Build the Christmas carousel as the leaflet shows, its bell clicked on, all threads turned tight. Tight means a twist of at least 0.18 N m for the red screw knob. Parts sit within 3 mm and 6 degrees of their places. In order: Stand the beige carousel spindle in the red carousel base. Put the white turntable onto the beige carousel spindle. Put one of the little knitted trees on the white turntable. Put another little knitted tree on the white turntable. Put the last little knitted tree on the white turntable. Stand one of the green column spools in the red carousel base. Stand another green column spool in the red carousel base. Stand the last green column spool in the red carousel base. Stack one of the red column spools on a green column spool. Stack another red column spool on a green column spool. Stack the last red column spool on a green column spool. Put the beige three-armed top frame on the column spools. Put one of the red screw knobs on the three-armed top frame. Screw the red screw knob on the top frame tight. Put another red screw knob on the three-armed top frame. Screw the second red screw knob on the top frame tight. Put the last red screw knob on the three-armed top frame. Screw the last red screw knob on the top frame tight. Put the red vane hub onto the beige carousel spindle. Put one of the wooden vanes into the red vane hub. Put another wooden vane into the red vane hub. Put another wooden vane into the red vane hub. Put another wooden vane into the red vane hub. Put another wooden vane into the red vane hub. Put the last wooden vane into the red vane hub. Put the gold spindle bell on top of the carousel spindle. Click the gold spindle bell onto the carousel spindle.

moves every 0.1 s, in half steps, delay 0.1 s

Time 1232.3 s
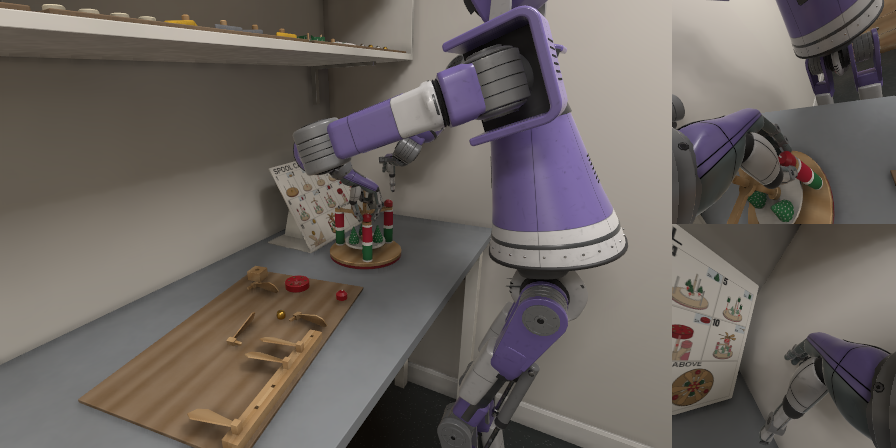C519 R544580606495591542488458590096t515488623i521606624m504606625r487607622e598491575 L516584510503600501400503495020t518470624i523435625m505436625r490459558e492524442

L502500500500550500500
L502500500500548500500
L502500500502550500500t499474490r500499499
L502500500500538500500
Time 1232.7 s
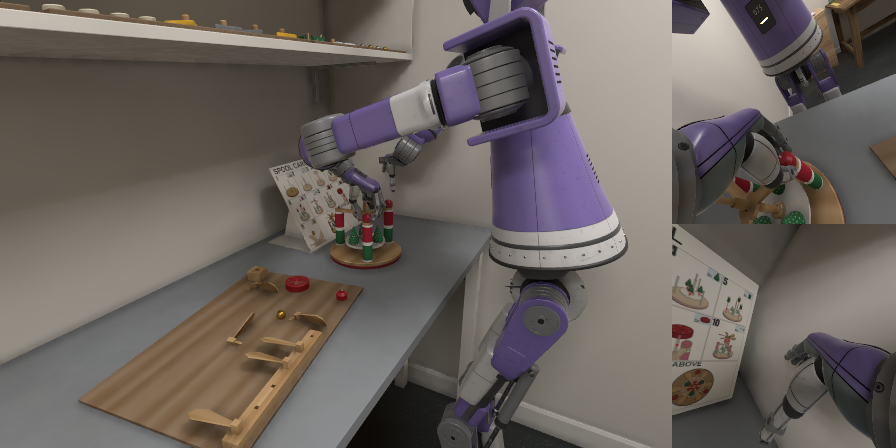C519 R544580606495591542488458590096t515488623i521606624m504606625r487607622e599492575 L516584510503600501405502531019t518470624i524435625m505436625r490458556e495523451

L502500498500520500500
hold
Lt497474490
hold
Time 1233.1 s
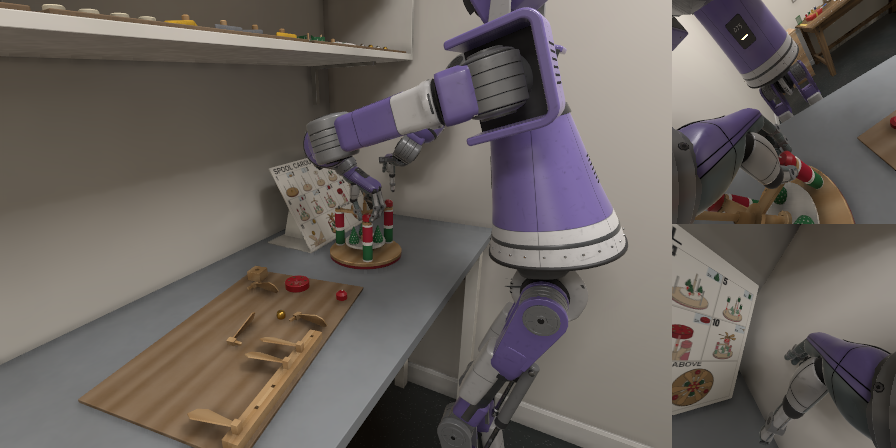C519 R544580606495591542488458590096t515488623i521606624m504606625r487607622e599492575 L517584510503600501410502543019t519470624i523435625m505436625r490457555e496523453

L500500500500510502500t497471487i498514495m500514494
L500500500500530502500t497470487i498515495
L500500500500544500500t497470487e516486533
L500500500500548500500
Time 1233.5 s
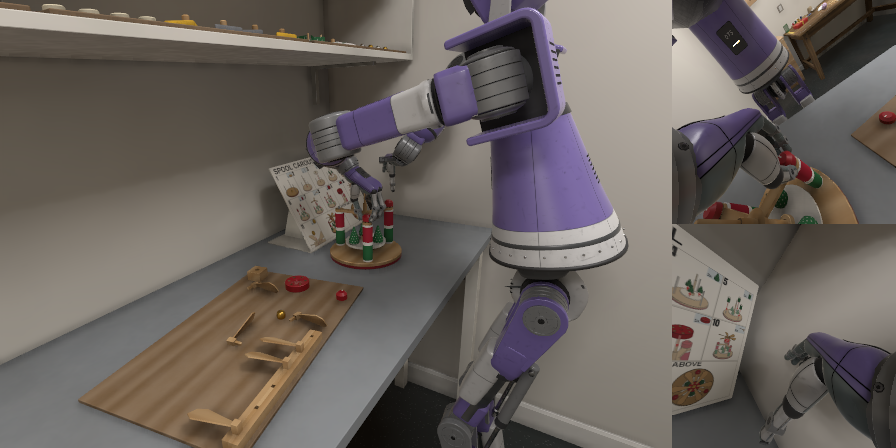C519 R544580606495591542488458590096t515488623i521606624m504606625r487607622e599492575 L517584510503600501419502559019t518469624i524435625m505436625r490457555e498521457

L500500500502550500500
L500500500502550500500
L500500500500538502500
L500498500500518502500t495470487
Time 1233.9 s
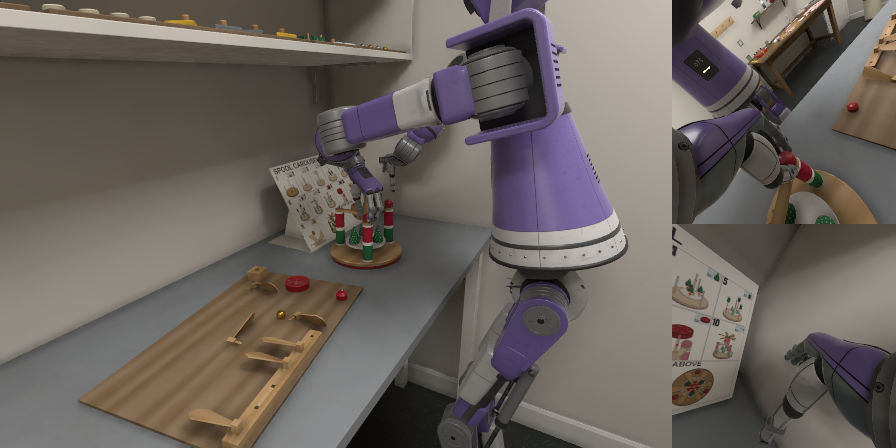C519 R544580606495591542488458590096t515488623i521606624m504606625r487607622e599492575 L517584510503600501443501582019t519469624i524435625m505436625r490457555e502520463

hold
L500500498500502500500
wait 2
Lt496484495i499507498m501507497
Lt501500500i500499500m500501500
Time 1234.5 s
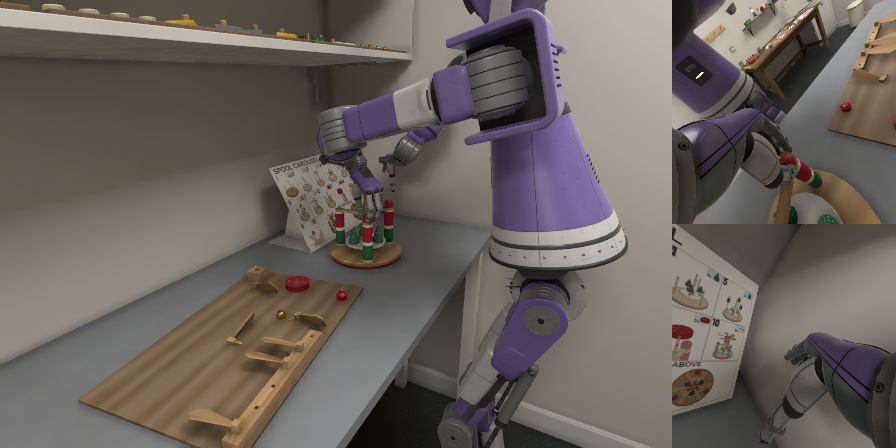C519 R544580606495591542488458590096t515488623i521606624m504606625r487607622e599492575 L516584510502600500445501584019t519470624i524436625m505436625r490457555e502520463

Lt500501500m500499500
Lt500501500i500498500m500499500
Lt499501500i500498500m500498500
Lt499502500i500497500m500497500
Li500498500m500497500
Li500499500m500499500
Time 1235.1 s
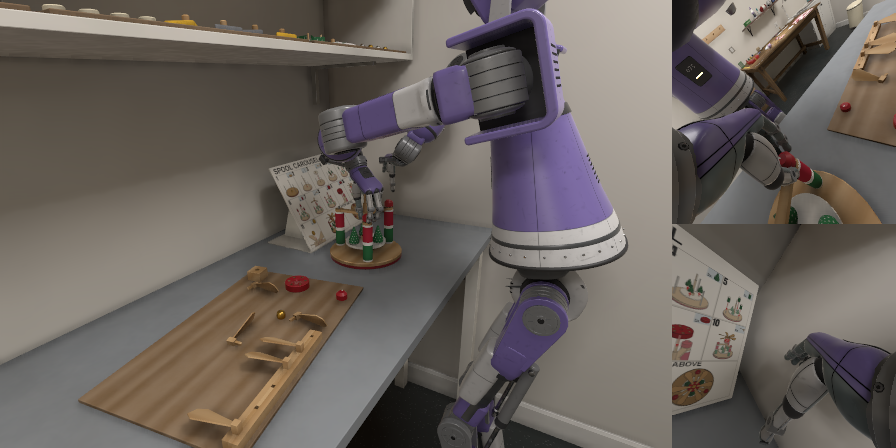C519 R544580606495591542488458590096t515488623i521606624m504606625r487607622e599492575 L517584510502600501445501584027t519473624i524432625m505432625r490457555e502520463

L500500502500480500500t498502500m500499500r500501504
L500500502500446500500t497502500m501500500r500503506e482504473
L500500498498422498500i500499500r500502508
L500500498498414498500t498501500m501500500
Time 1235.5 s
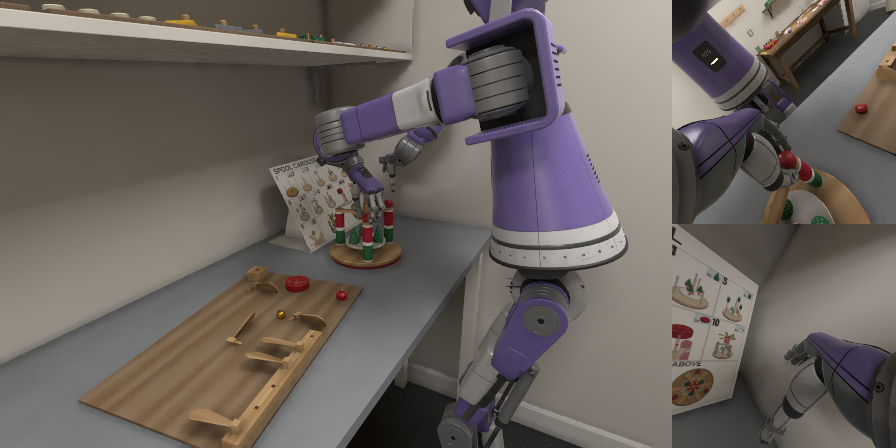C519 R544580606495591542488458590096t515488623i521606624m504606625r487607622e599492575 L517584510502600501420501560029t517475624i524431625m506431625r490460561e498521457

L500500498498414498500r500500504
L500500498498412498500e467508424
L500500500498412500500r500500502
L500498500500414500500
